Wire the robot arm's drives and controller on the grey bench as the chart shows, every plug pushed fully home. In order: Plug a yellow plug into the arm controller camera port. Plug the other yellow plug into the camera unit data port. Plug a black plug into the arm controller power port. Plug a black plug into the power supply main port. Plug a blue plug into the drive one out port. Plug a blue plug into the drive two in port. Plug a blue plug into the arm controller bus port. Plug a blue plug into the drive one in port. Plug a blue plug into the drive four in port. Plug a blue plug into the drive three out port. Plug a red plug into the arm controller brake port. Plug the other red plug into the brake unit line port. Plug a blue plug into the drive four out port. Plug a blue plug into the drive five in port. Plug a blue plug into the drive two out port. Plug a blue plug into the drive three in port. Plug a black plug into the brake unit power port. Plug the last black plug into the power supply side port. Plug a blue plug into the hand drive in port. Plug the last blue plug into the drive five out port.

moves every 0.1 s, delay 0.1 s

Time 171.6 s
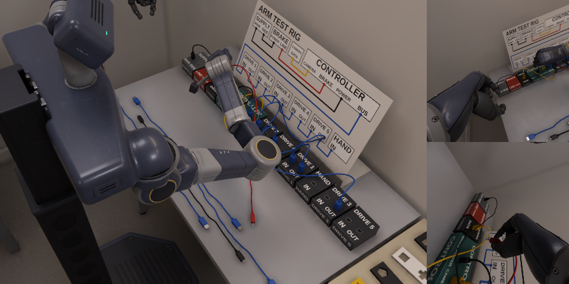C548 R506741543544581540455482587000t516537624i516557625m507545563r490543555l478542551e524716429 L440701574518594470415500447015t515474624i515432626m507456574r490460566l479461559e363707544

R500531499506498485500
R500531500505498487500
R504527501503498492500
R506521503e496506499
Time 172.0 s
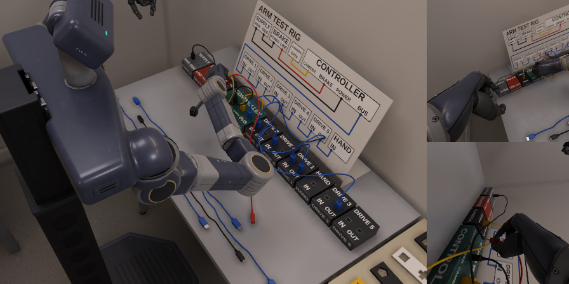C548 R507754544557567548448485584000t516537624i516557626m507545563r490543555l478542551e520727425 L440701574518594470415500447015t515474624i515432626m507456574r490460566l479461559e363707544

R505511501
hold
hold
R499499499
R500499499500500499500
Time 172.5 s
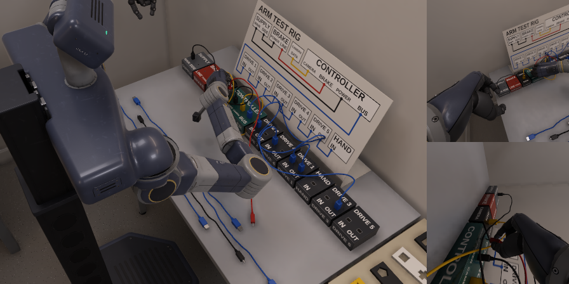C548 R509759545558566548448485584000t516537624i516557626m507545563r490543555l478542551e519729425 L440701574518594470415500447015t515474624i515432626m507456574r490460566l479461559e363707544

R499500499496500497500
R498501499493500495500
R498500500495500496500
R499500499498500498500
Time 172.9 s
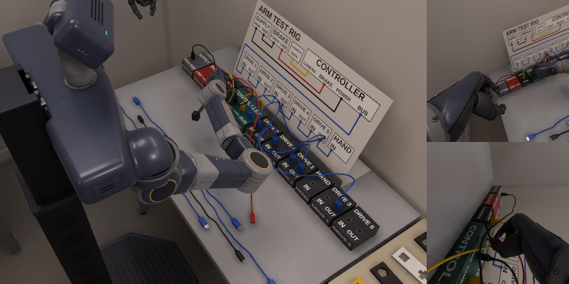C548 R509759545561566544447493584000t516537624i516557626m507545563r490543555l478542551e519726427 L440701574518594470415500447015t515474624i515432626m507456574r490460566l479461559e363707544

R500499498
hold
hold
hold
hold
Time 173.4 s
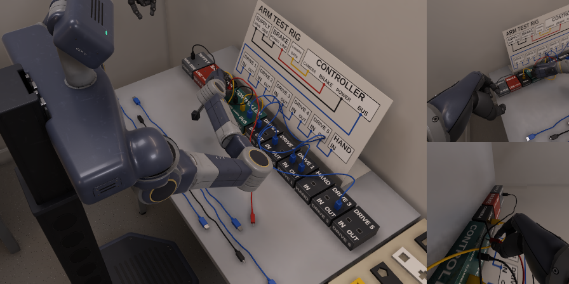C548 R509759544562566543447494584000t516537624i516557626m507545563r490543555l478542551e519725428 L440701574518594470415500447015t515474624i515432626m507456574r490460566l479461559e363707544

R500500500
R500502500
R499503499
R500504498
R500504498
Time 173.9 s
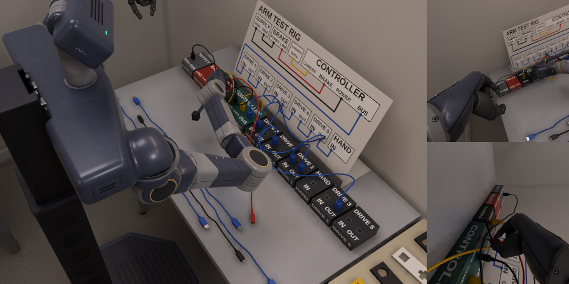C548 R509760545562566543447494585000t515537624i516557626m507545563r490543555l478542551e519726428 L440701574518594470415500447015t515474624i515432626m507456574r490460566l479461559e363707544

R500503498
hold
hold
R501502499500501501500t504528487i506470485
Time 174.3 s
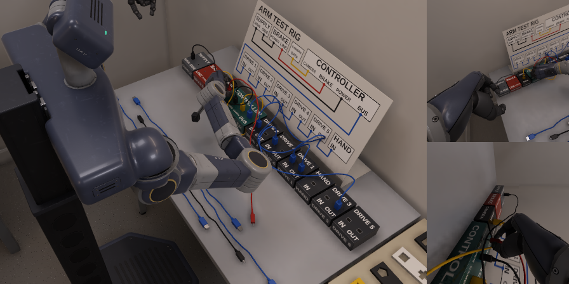C548 R509761545562565544447494584000t515537624i516557626m507545563r490543555l478542551e519726428 L440701574518594470415500447015t515474624i515432626m507456574r490460566l479461559e363707544

R501503498501501501500t505534482i508464479
R501505497503500502500t506535481i508463478
R502508497504500503500
R503510497505500503500
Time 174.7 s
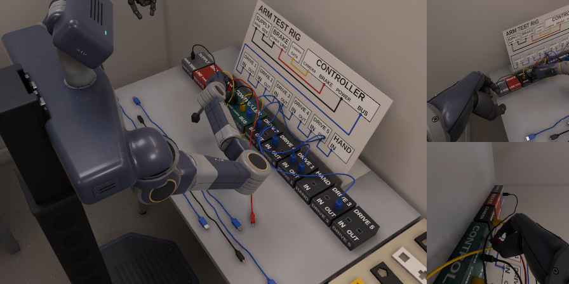C548 R509761545561565545447491584000t514538624i516557626m507545563r490543555l478542551e518728427 L440701574518594470415500447015t515474624i515432626m507456574r490460566l479461559e363707544

R503511496505501503500
R503514496504501503500t507535481i508462478
R504516496503501502500
R505513497
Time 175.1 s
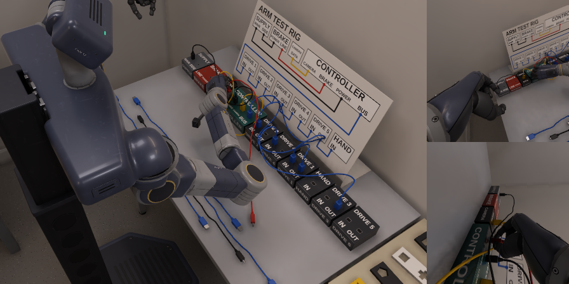C548 R508763544558564551448482583000t510539623i516558626m507545563r490543555l478542551e516734422 L439701574518594470415500447015t515474624i515432626m507456574r490460566l479461559e363707544

hold
hold
R502504500492501496500t510532484
R499499503486501493500t509522490i506470485m500500502r500499502l500499501
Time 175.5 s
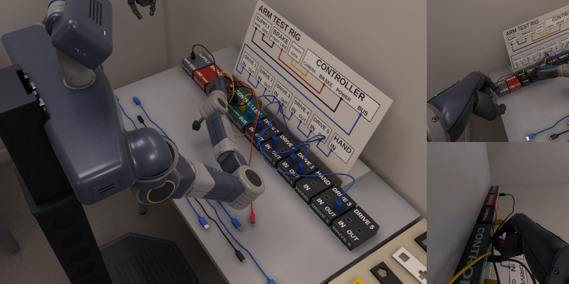C548 R509765544557563552448479583000t509540622i516559626m507545563r490543555l478542551e515736421 L439701574518594470415500447015t515474624i515432626m507456574r490460566l479461559e363707544

R499499502490501495500t507502499i502491496m500498506r500499504l501498505e507478519
Rt505489501i499508499m500499507r500498508l501498508
Rt505488501i499511500m500499504r500499505
Rt503489501i498512500m500500502
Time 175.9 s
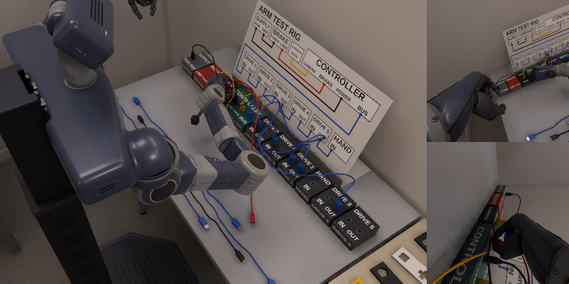C548 R509764545562565543448493585002t513534623i516559625m507544568r490541560l479540555e518728428 L440701574518594470415499447015t515474624i515432626m507456574r490460566l479461559e363707544

Rt500495501i499505501m499500502r500500502l500500502
R500499499i500501500
Ri500499500m500500502r500500502
R498496497m500500502r500500502
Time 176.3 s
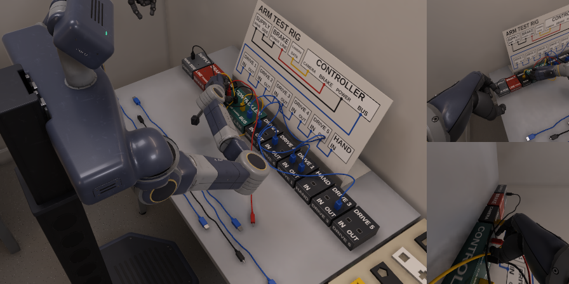C548 R509765545562565543448494585016t515525624i515569626m506544571r490541564l478539559e518728428 L440701574518594470415500447015t515474624i515432626m507456574r490460566l479461559e363707544

R492489493i500499500m500500502
R488480490501500500500m500500502 L504501491500501499500
R486470489503502502500 L514506475499502498500
R486463488506505504500 L522511462498503496500
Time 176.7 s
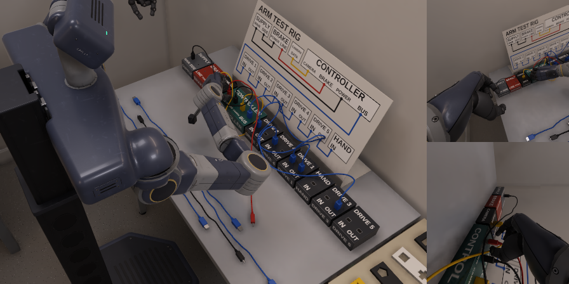C548 R506760543562565543448493585016t515525625i515569625m506543573r490541566l478539560e519728427 L440701573519594470415500447015t515474624i515432626m507456574r490460566l479461559e363708544

R488459486510508506500t500501500 L525513457497503496500e504520495
R491458482513510509500 L526513457497503496500e505517496
R496462475513510510500 L526513457497504495500e508517497
R501468468513509510500 L525513457497504495500
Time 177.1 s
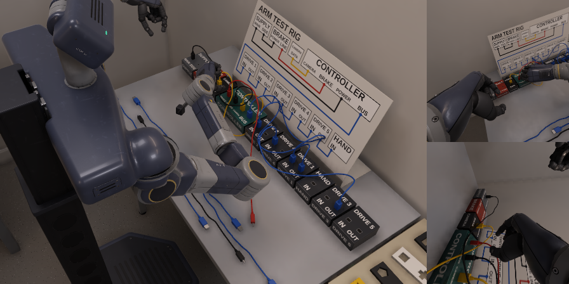C548 R500742537561565546459476588015t515526625i515568625m506543574r490541566l478539560e517732423 L451707555522591466413503451015t515474624i515432626m507456574r490460566l479461559e365716542

R506472463513509510500e495520471 L525513458497503496500
R509477459512509511500e493520467 L525513458497503496500
R513482455511508512500 L525513457497504496500
R516485452511507513500 L525512457497504496500
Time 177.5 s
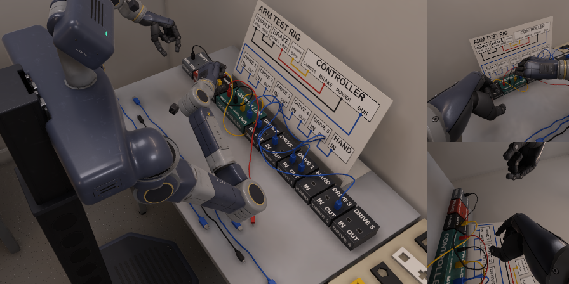C548 R502730521556565551477454585014t515526625i515568625m506543574r490541566l478539560e515741411 L463713536526588460411507455015t515474624i515432626m507456574r490460566l479461559e370724541

R517486450510507513500 L526512458497504496500e517513502
R518487449509507514500 L526513458498504496500e518512502
R518487449508507515500 L525513458498504496500e521513502
R518487449507507516500 L525513458497504496500e525512502
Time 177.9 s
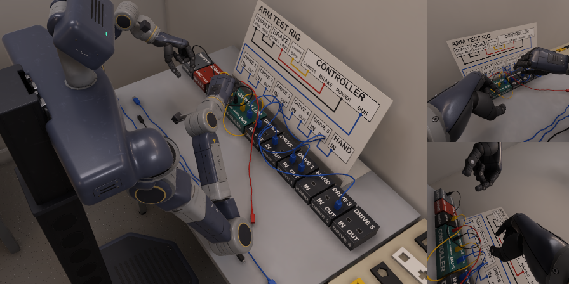C548 R510723500548567556497437578014t515526625i515568625m506543574r490541566l478539560e505751390 L475719517528585455408510461015t515474624i515432626m507456574r490460566l479461559e378730542

R518487450505506517500 L525513458497505497500e528512503
R519487450503506517500 L525513458498505497500e531511502
R519487450501506518500 L526513459498505497500e534510501
R518487450500506518500 L526513458498505498500e537509501
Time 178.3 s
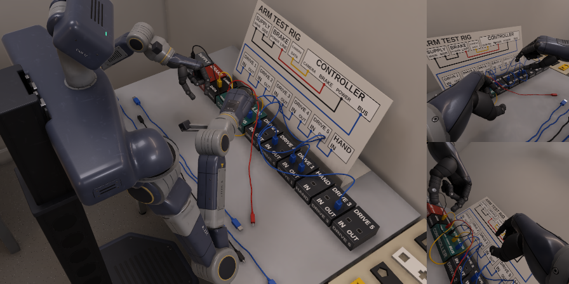C548 R518717477537573558522433571014t515526625i515568625m506543574r490541566l478539560e496753374 L486725499529581449406513468015t515474624i515432626m507456574r490460566l479461559e390735543

R518487450498506518500 L526513458498505499500e540508499
R518486450497506518500 L526513459497505499500e540508495
R519486450496507517500 L526513459497505499500e540507493
R519486451495507517500 L526513459498505500500e542505491
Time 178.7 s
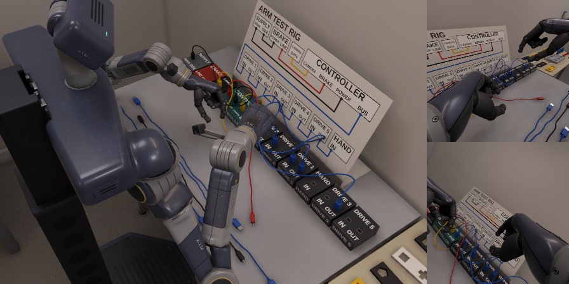C548 R525712455521582554546443568014t515526625i515568625m506543574r490541566l478539560e497745360 L498731480526579444404514475015t515474624i515432626m507456574r490460566l479461559e408739543

R518485451494507517500 L526513460498505501500e542502489
R518485451493507516500 L526513460498505502500e541500487
R518485452492508516500 L525514461498505502500e539499485
R517486455492508516500 L524515463499504502500e536498484
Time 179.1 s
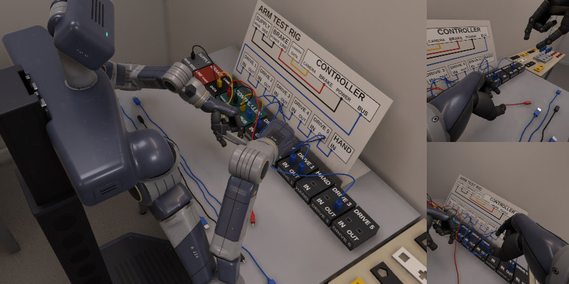C548 R533706433505589545566463566014t515526625i515568625m506543574r490541566l478539560e500733348 L510737461519577439402511483015t515474624i515432626m507456574r490460566l479461559e427740538

R514487461492508515500 L523517465499504503500e532498483
R511490471491509514500 L521519468498504503500e527499483
R506495487491510513500 L517523472498504503500e520501485
R501498499492508511500 L512527478498504503500
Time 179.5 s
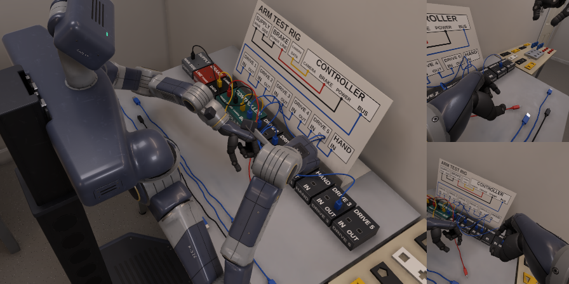C548 R540701415489593534580488559014t515526625i515568625m506543574r490541566l478539560e502718339 L520745444511576436401506491015t515474624i515432626m507456574r490460566l479461559e441739530

L507533484498504504500
R498499501499501501500 L503538489498503503500
R498499500 L500540489499502502500e494511491
L499533491499501501500
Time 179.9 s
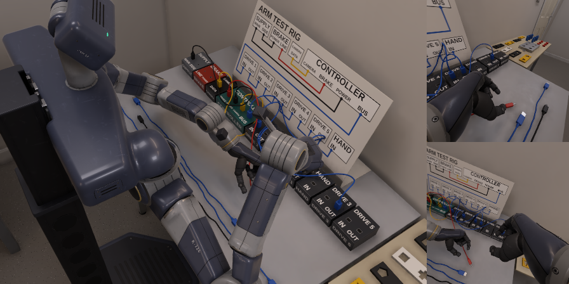C548 R540701415482594529585500553014t515526625i515568625m506543574r490541566l478539560e505711339 L523759435502575434400500497015t515474624i515432626m507456574r490460566l479461559e444742525

L499517496
L499504500500500500500
hold
hold
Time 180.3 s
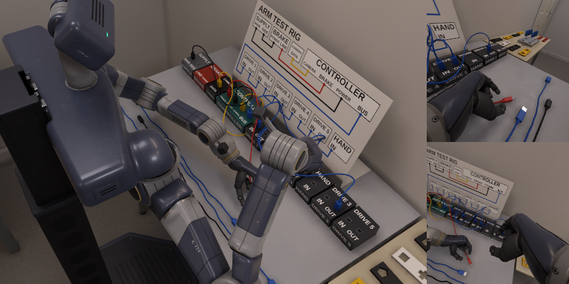C548 R540701414482594529585500553014t515526625i515568625m506543574r490541566l478539560e505711339 L523769433500574433400499498015t515474624i515432626m507456574r490460566l479461559e442744523

hold
hold
R498499501 L499498502
R497500501
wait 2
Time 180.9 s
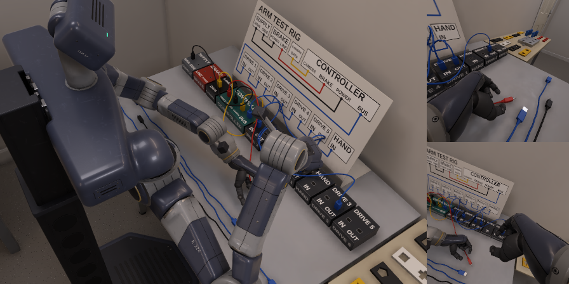C548 R540701415482594529585500553014t515526625i515568625m506543574r490541566l478539560e505711339 L523768433500575433400499498015t515474624i515432626m507456574r490460566l479461559e442744523

L500504490500501500500t501498500i500503500
L502509481t501497500i501505499
R499499500 L502511483500501500500t501489498i501512497m500500497r500499498l500500498
L501510488499501500500t500498500i500503500m499500500r500499500l500501500
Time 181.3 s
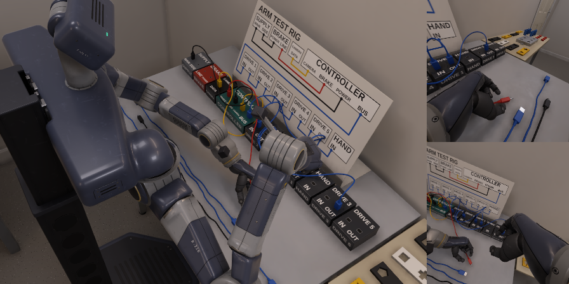C548 R540701415482594529585500553014t515526625i515568625m506543574r490541566l478539560e505711339 L524770429500575433400499499012t515472624i516434625m507456574r490460566l479461559e444745520

L500510494t501493498i501507498m500500499r500500499l500500499
L499509499t500500501i500500501m500500502r500500501l500500501
R498499501 L498505501i500501501m500500501
L499502501t499502501i499497501
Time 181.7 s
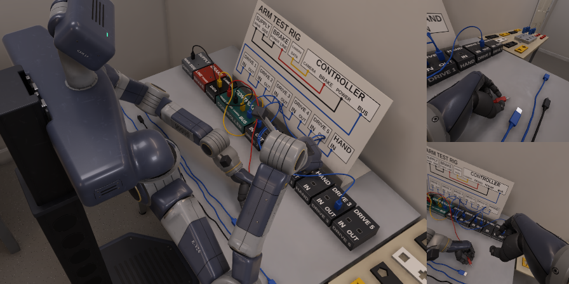C548 R540701415482594529585500553014t515526625i515568625m506543574r490541566l478539560e505711339 L525775425499574433400499500002t516466623i516442624m506456573r490460565l479461559e445746518

Lt500492498i501508498m500500498r500500498l500500498
Lt501486495i502513495m500500497r500500497l501500497
Lt501486496i502513496m500500497r500500497
Lm500500497r500500497l501499497
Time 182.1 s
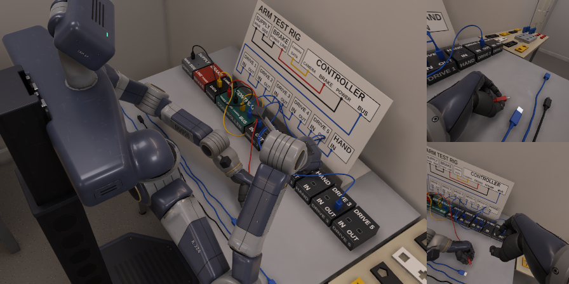C548 R540701415482594529585500553014t515526625i515568625m506543574r490541566l478539560e505711339 L525776426499574433400499500001t515465623i516443625m506456572r490459564l479461558e445746517

Lt501487496i502513495m500500497r500500497
Lt502485495i503515494m500500497r500500497l500500498
Lm500500497r500500497l500500498
Lt502484494i502515494m500500497l500500498
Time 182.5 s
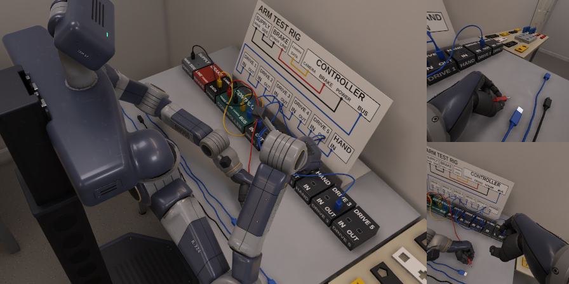C548 R540701415482594529585500553014t515526625i515568625m506543574r490541566l478539560e505711339 L525775426499574433400499500000t515464624i517443625m506456569r490460560l479460554e445746517

Lm500500497r500499497l500499498
L498497500t503483494i502516493m500500497
L498486501i503517493m500500497l500499499e506493504
L498473503501501499500t503482494m500499498r499499499l500499499
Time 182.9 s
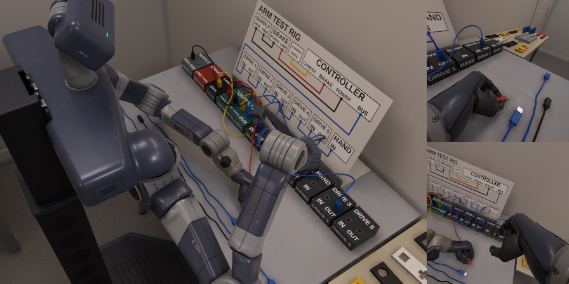C548 R540701415482594529585500553014t515526625i515568625m506543574r490541566l478539560e505711339 L524775426499574433400499500000t515464624i516443625m506456565r490459557l479459552e445746517

L495461506503502497500t502481493i503518493
L492453510504503494500t502480492i503519492r499499499
L490449512506503492500t503479492i504521491r500499499e509481516
L489449513508504491500t503477491i504523490e512476517
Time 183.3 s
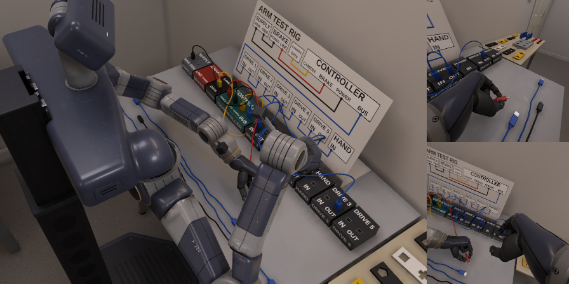C548 R540701415482594529585500553014t515526625i515568625m506543574r490541566l478539560e505711339 L523759428501577436400504503000t515464624i516443625m506455563r490458556l478458551e448741522

L488453516508505491500e509476518
L488459521508504491500e503478520
L488466527509504491500
L487472531509504491500
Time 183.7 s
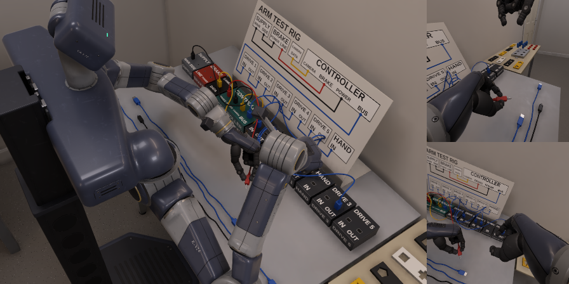C548 R540701415482594529585500553014t515526625i515568625m506543574r490541566l478539560e505711339 L519739436509583445402517510000t514464624i519443625m506455563r490457556l478458551e451731530

L486478536508504491500
L486485540509504491500t506477491i502523489e471489528
L486492545509504491500e462491528
L485496549509504491500e454495526
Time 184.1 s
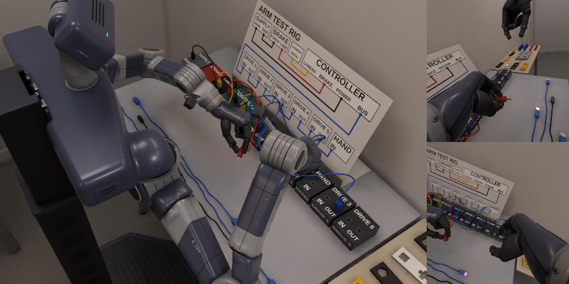C548 R540701415482594529585500553014t515526625i515568625m506543574r490541566l478539560e505711339 L514729453519588457406529518000t514464624i518443625m506455563r490457556l478458551e442725541

L484498550509503492500t505477490i504522490e450497522
L485499551510503492500e448495517
L485499551510504492500e447494513
L485499550510504492500e448495508
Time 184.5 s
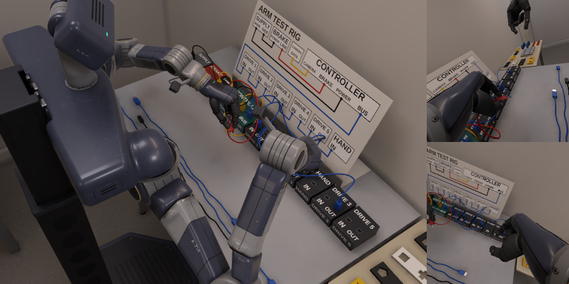C548 R540701415482594529585500553014t515526625i515568625m506543574r490541566l478539560e505711339 L508728475529590468412538528000t517464624i517443625m506455563r490457556l478458551e420723551

L485499551511503492500e451496502
L485500551511503493500e454498498
L485500551511503493500e459500494
L486499551511503493500e465503491
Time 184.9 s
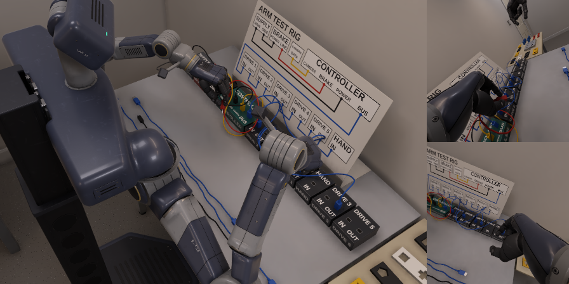C548 R540701415482594529585500553014t515526625i515568625m506543574r490541566l478539560e505711339 L502728499539590481418543539000t517464624i518443625m506455563r490457556l478458551e397722553

L486500550511503494500e471505489
L486500550512503494500e477506489
L485500550512504494500e482506490
L485499551512504495500e487505492
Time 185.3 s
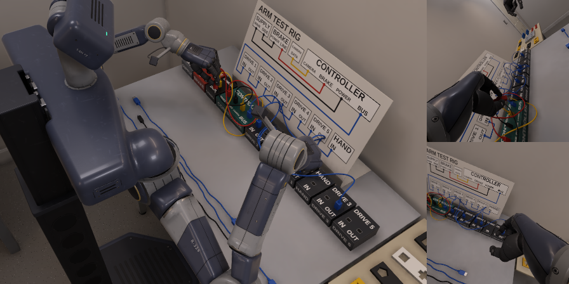C548 R540701415482594529585500553014t515526625i515568625m506543574r490541566l478539560e505711339 L496728522547588494425544549000t517464624i518443625m506455563r490457556l478458551e383724548

L486499551513503495500e491504494
L486500550513503496500e494501497
L486500550513504496500e497498500
L486500550513504496500e499497501
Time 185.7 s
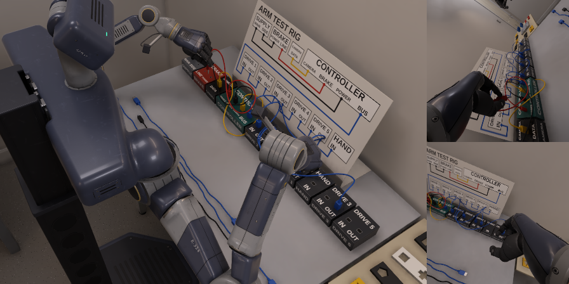C548 R540701415482594529585500553014t515526625i515568625m506543574r490541566l478539560e505711339 L490728545554584508431539561000t517464624i518443625m506455563r490457556l478458551e378726545

L487504546512504497500e501498502
L489508542512504497500e503500502
L491513537513504497500e504502500
L492518531513504498500e504504499
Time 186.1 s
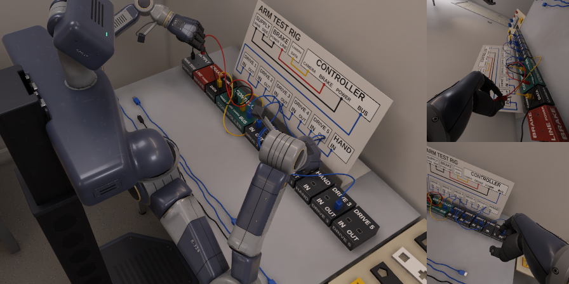C548 R540701415482594529585500553014t515526625i515568625m506543574r490541566l478539560e505711339 L485729567560578519437531572000t517464624i518443625m506455563r490457556l478458551e378726545

L495527523513504498500e504509496
L498535515513505498500e504514493
L500541508512505498500e504518489
L502544503510504498500e505519488
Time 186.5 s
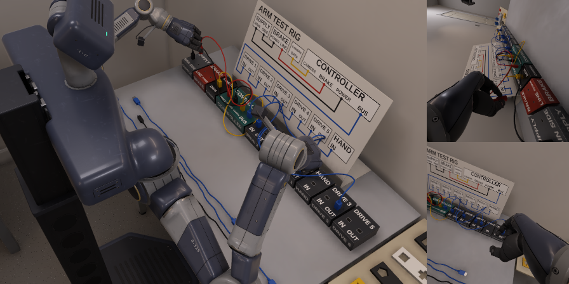C548 R540701415482594529585500553014t515526625i515568625m506543574r490541566l478539560e505711339 L483741578564571529444518581000t517464624i518443625m506455563r490457556l478458551e380730543

L505537503506502499500i503523489
L506526503
L504513502
hold
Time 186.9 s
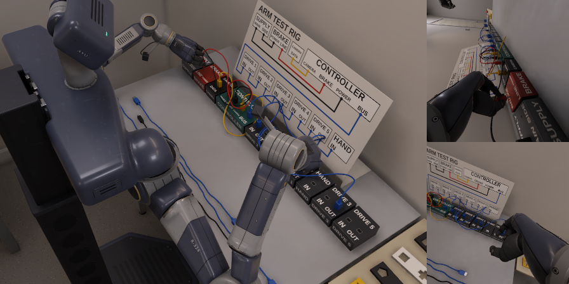C548 R540701415482594529585500553014t515526625i515568625m506543574r490541566l478539560e505711339 L486757580567567533447511584000t517464624i516443625m506455563r490457556l478458551e383737539

hold
hold
Lt502478491
hold
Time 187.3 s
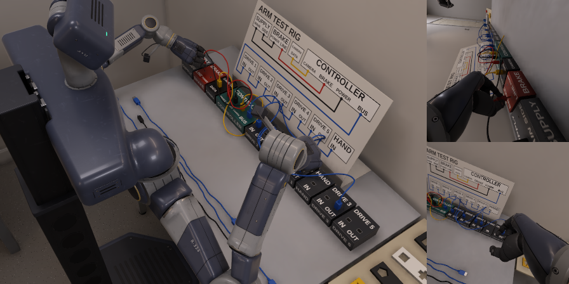C548 R539701415482594529585500553014t515526625i515568625m506543574r490541566l478539560e505711339 L486758581567567533447511584000t517464624i516443625m506455563r490457556l478458551e383737539

L500499499502500502500
L500499499505500503500
L500501499
L499503499
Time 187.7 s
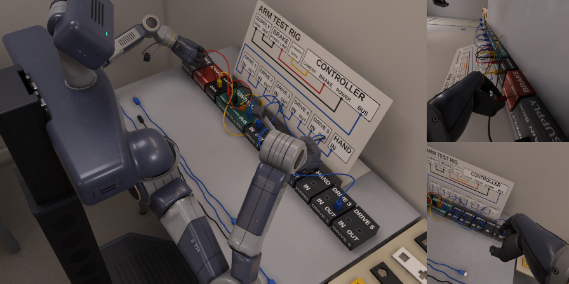C548 R540701415482594529585500553014t515526625i515568625m506543574r490541566l478539560e505711339 L486758581565567536447506585000t517464624i516443625m506455563r490457556l478458551e383736540

L499504499
L499505500
hold
hold
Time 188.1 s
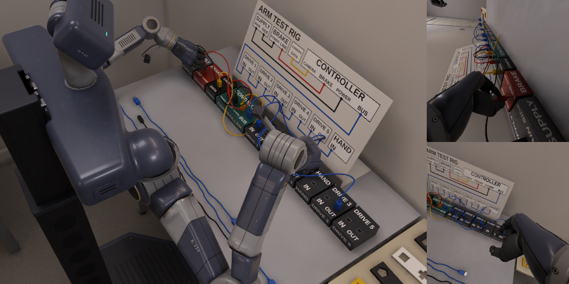C548 R540701415482594529585500553014t515526625i515568625m506543574r490541566l478539560e505711339 L486760581565567536447506585000t517464624i516443625m506455563r490457556l478458551e383737539

Lt501478491
hold
Lt502474488i505527486
L499502500499500500500t503467483i507533480
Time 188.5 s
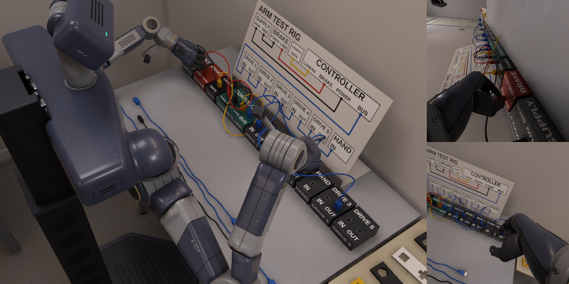C548 R540701415482594529585500553014t515526625i515568625m506543574r490541566l478539560e505711339 L486760580565567536447506585000t516464624i516443625m506455563r490457556l478458551e383737539

L499503501498500499500t504466483i508534480
L499505501497500498500i507534479
L499507502496500498500t505466482
L499510502496500498500
